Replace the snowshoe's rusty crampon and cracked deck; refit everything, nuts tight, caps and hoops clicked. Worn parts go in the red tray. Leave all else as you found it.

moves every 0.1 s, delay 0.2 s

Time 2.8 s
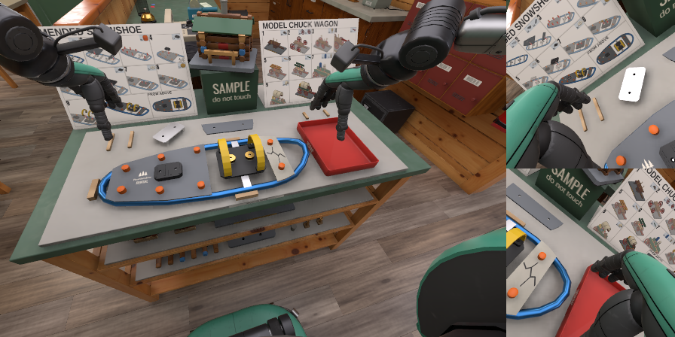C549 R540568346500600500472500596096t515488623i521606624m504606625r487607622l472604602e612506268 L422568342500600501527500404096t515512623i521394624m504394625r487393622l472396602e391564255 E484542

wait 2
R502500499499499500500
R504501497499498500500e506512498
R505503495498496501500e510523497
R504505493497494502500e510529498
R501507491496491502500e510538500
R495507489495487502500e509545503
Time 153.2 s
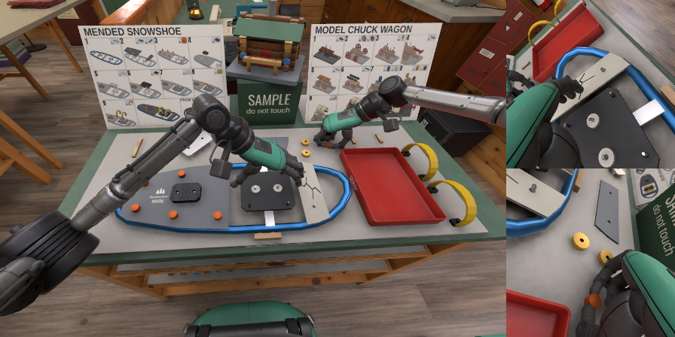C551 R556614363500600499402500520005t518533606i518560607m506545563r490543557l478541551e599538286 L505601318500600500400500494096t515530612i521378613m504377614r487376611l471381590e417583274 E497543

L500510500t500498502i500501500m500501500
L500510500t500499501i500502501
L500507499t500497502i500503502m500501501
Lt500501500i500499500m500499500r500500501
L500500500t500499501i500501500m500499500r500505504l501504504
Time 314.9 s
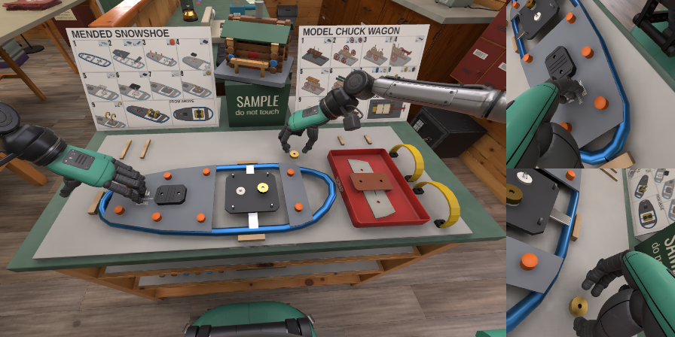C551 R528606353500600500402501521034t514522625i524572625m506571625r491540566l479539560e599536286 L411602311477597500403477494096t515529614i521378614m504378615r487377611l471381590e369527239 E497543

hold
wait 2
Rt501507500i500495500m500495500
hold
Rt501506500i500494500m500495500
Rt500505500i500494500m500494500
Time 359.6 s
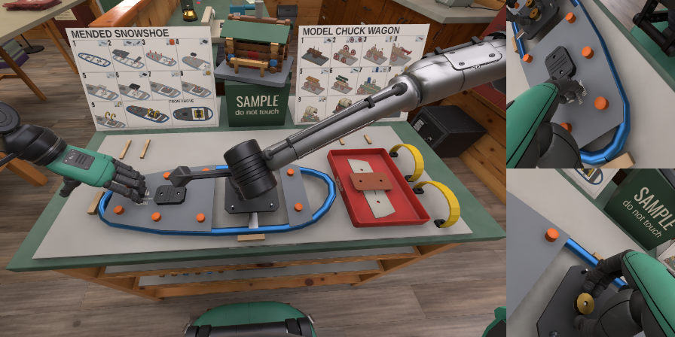C551 R488602317500600500489500599031t515524624i524570625m506569626r490541565l479540559e568515300 L411602311476597500403476494096t515529614i521378614m504378615r487377611l471381590e369527239 E497543

R498500499500502500500
Rt500505500i500496500m500494500
R499500500500505500500t500505500i500496500m500494500
R500500501500521500500t501500500i500496500m500499499
R499501501500538500500t500499500i500498500e470509508
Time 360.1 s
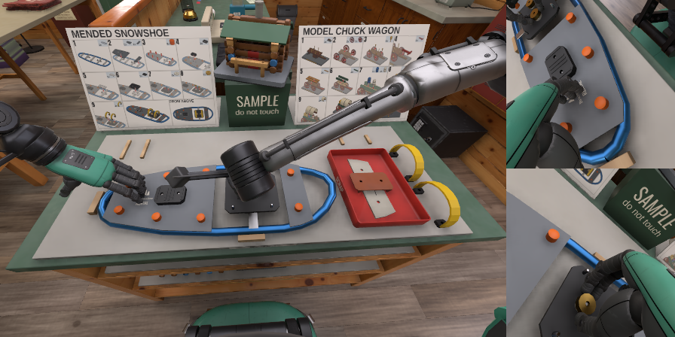C551 R488601316500600500491500600022t515528625i524565625m506564626r490540566l479539560e566516300 L411602311477597500403477494096t515529614i521378614m504378615r487377611l471381590e369527239 E497543

R498501500500548500500t501511497i499496499m500494498r500500499l500500499
R498500500500552500500t503523492i498492497m500489496r500500497l501500497e462517506 Lm500503503
R499500500500553499500t504530489i498489496m500484494
R500500499500553499500m499483492r500500497l501501497e470519502
R500500499500553499500t504519494i499494498m499486495r500500497l501501497e474515500
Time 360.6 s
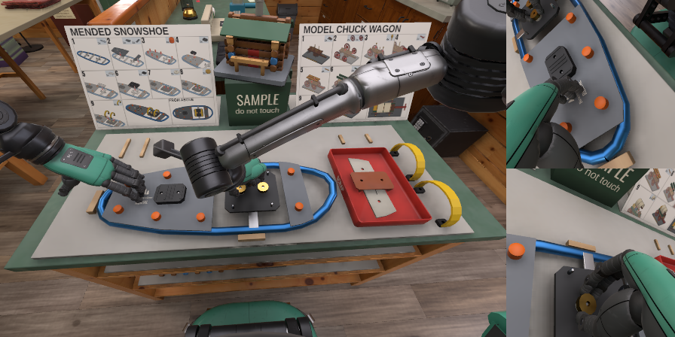C551 R488601316499600500559501580018t514530624i524562625m507564626r490540564l479539558e550523304 L411602310477597499403477494096t515529614i521378614m504377615r487377611l471381590e369526239 E497543

R500499499500549500500t504519494i498493498m498486494r500500497e477501498
R500499499500532500500t505523492i498492497m499485493r500500497l500500498e483492497
Rt506525491i498491497m499483493r500500497l500500498
R500499499499502500500t507526490i498489497m500483493l500500498 Lm499504503
Ri498490496r499501498l500501498
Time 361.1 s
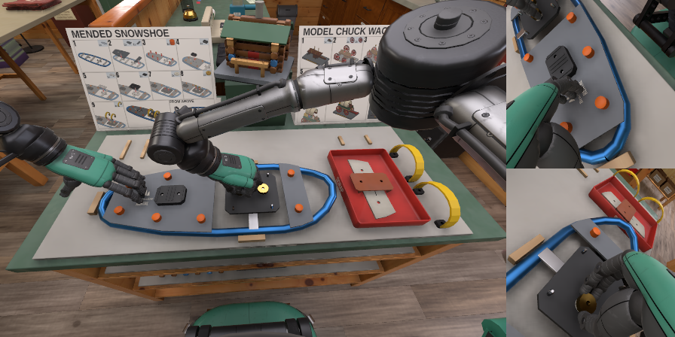C551 R488602316500600500598500518017t512531624i524562625m506564626r491540560l479540554e540525303 L411602311477597499403477494096t515529614i521378614m505377615r487377611l471381590e369527239 E497543

Rt506520493i498492497m499487494r500501499
Rt502507498i499498499m499495498r500500501l500500501
R500499500500499500500t500499500i499501500m499500500
R500499500500498500500t500499500i499502500m500501500
R500500500500494500500t500498500i499502500m500502500
R500500500500478500500t500498500i500502500m500502500
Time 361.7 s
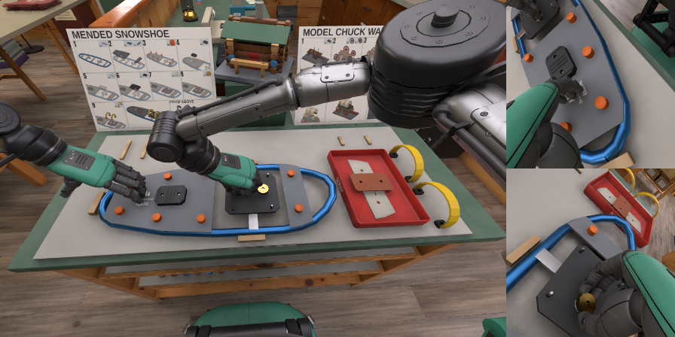C551 R488602316500600500598500518020t512529624i525563625m506565626r491540559l479540553e540525303 L411602311477597499403477494096t515529614i521378614m504378615r487377611l471381590e369527239 E497543

R500500501500459500500t501495500i500504500m500505500r500500501l500500501 Lm499503503
R500500502500448500500t502496500i500505500r500500502l500500503e522480499
R500500501499445500500i499503500m500502499l500500503
R500500500499444500500t502499500r500500502l500500503
R500500501500444500500r500500502e546494497
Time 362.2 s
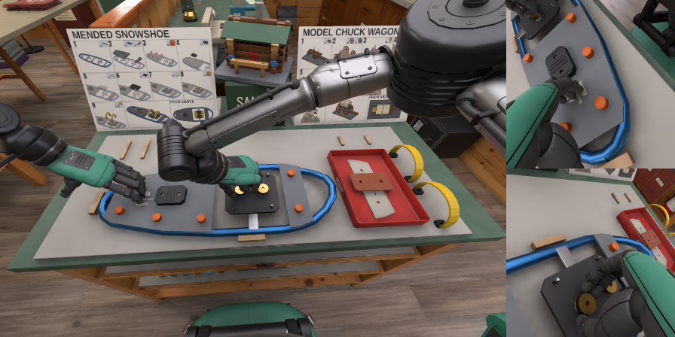C551 R488602317500600500572500570030t513524624i524569625m506570626r491540560l478540555e548518303 L411602311477597500403477494096t515529614i521378614m504377615r487377611l471381590e369527239 E497543

R501501501500444501500l500500502
R501501501499444501500r500500502e549492489
R500500501499444501500r500500502
R499499501500448501500r500500502l500500501e541493485
R500500501500466501500r500500502
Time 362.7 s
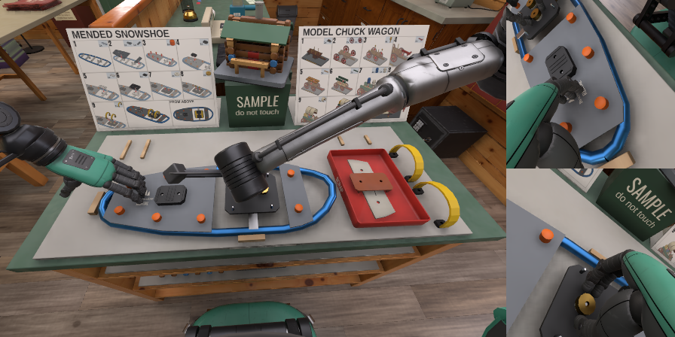C551 R488602316500600499480501598031t515524624i524569625m506570625r491540563l478540558e571514299 L411602311477597500403477494096t515529614i521378614m504378615r487377611l471381590e368527239 E497543

Rl501499501
hold
Lm500503502
hold
hold
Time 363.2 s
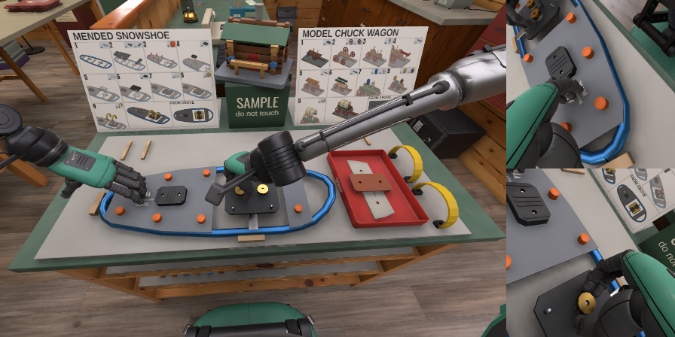C550 R488603317500600500443500582031t515524624i524569625m506570625r491540566l479539560e578513296 L411603311477597499403477494096t515529614i521378614m504378615r487377611l471381590e369527240 E497543

R499500500t500504500i500496500m501496500
R499499500500501500500
R499500500500502500500t500504500m500495500
Rt500504500i500496500m500495500
R499500501500501500500t500499500m500495500
R499500501500505500500i500496500m500501500
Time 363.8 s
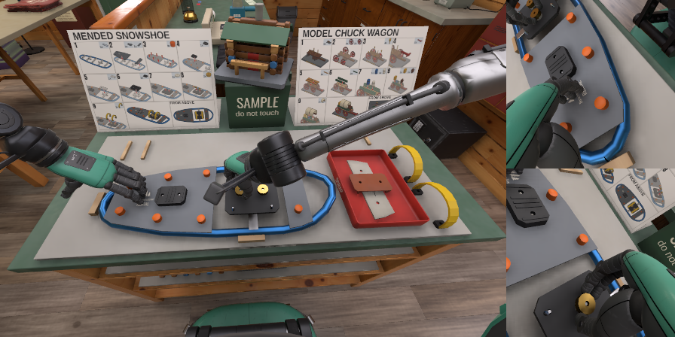C550 R488602316500600500445500583023t515527624i524566625m506565625r491540566l479539560e578514296 L411603311477597499403477494096t515529614i521378614m504378615r487377611l471381590e369527240 E497543

R499501500500522500500t500502499i500501500m500499499e483501506
R499501500500540500500t501515496i499496498m499493497r499501499l500500499
R499500500500551499500t503524493i498490497m499488496r500500497l500500497e458507514 Lm500503503
R500499501500555499500t504531488i498485495m499483493
R500499501501556499500t506530488r500500497l501500497e452513510
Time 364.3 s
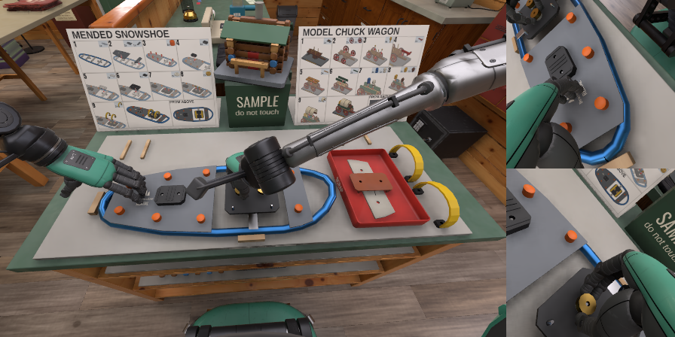C551 R488602316499600499480500598019t514529623i524563625m506564625r490540565l479539559e567515300 L411602311477597500403477494096t515529614i521378614m504378615r487377611l471381590e369527239 E497543

R499499500501557499500t509530488i497485495m499484493r500500497l501501497
R499499500500557499500t512530488e461519505
R500499499499556499500t514530488i497487495m499483492r500500497l500500498
R500499499500556499500t516530488l500500498e473518501
R499499499500553500500i497486494r500501497l500500498e476508499
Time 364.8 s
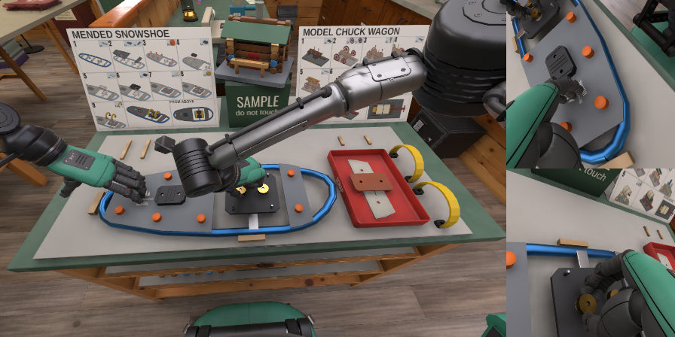C551 R488602316499600500571501570015t506532623i524561625m505563626r491540560l479540554e547524304 L411602311477597499403477494096t515529614i521378614m504377615r487377611l471381590e369527239 E497543

R498499500500535500500t518528488i496484493m500487493l500501498
Ri496482493m500489495
Rt509526489i497481494m500493498r499501499l500501499
hold
hold
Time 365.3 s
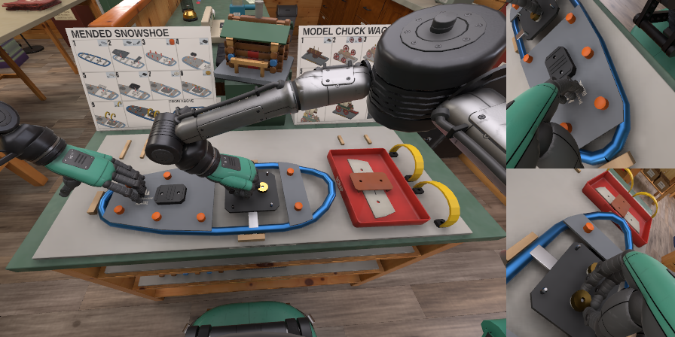C551 R488602315500600499598500518006t509537622i524565625m505551620r491541557l479541552e541527304 L411602311477597500403477494096t515529614i521378614m504378615r487377611l471381590e369527239 E497543

Rt510514495i498486496m500501500r500500501l500500501
R499501504500499501500t509491503i499498498m501512502r500499504l500499503
R499502504500498501500t507477505i499505499m501518502r500499508l501498507
R499500504t507474506i499506499
R498492503t509473506i500507500e498487498
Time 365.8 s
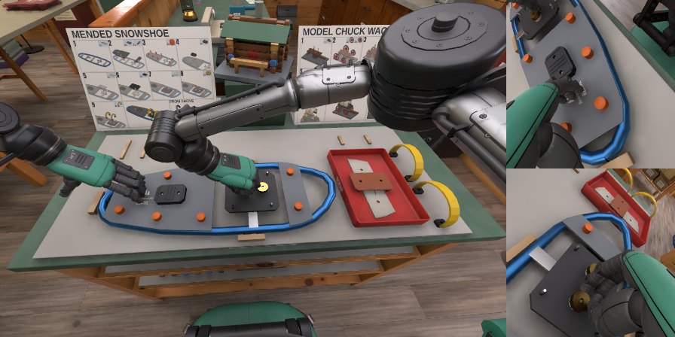C551 R489601316500600499598500518002t508545619i524565626m505559623r490540559l478540554e541526304 L411602311476597500403476494096t515529614i521378614m503378615r487377611l471381590e368527239 E497543

R499484503500498500500t508479503i500503500r500500502l500500502e497476496
R501482502500488500500t502496500e503475496
R504488501500475500500t498504499i500499500r500500501e513482498
R506493502500466500500e518484498 Lm501503503
R508495502500463500500t498504500e524486498
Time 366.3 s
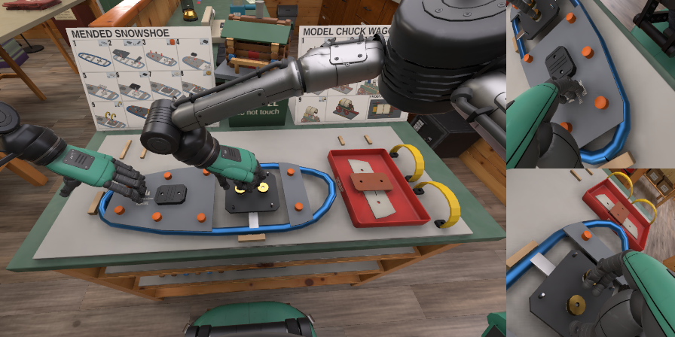C551 R489595316500600499596500529040t517517625i524572625m506571625r490540565l479539559e543517302 L411602311477597500403477494096t515529614i521378614m504377615r487377611l471381590e369527239 E497543

R510495503500463500500e532490498
R514497503500463500500e539492497
R518496504500464500500e545488493
R522496504500464500500e550486488
R525496505499464500500e556489483
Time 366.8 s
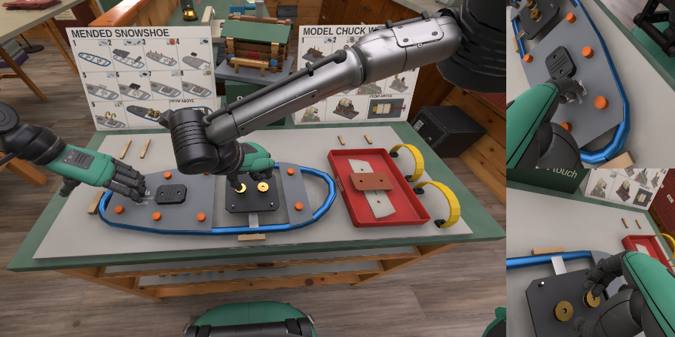C551 R494593317500600500558500581034t515522624i524571625m506571625r490540566l479539559e560511300 L411602311477597500403477494096t515529614i521378614m504377615r487377611l471381590e369527239 E497543

R528496505499463500500e564496477 Lm500503502
R532497505499463500500e568500469
R536498504499463501500
R540497503499463501500e575525449
R544498503500464501500e571535440
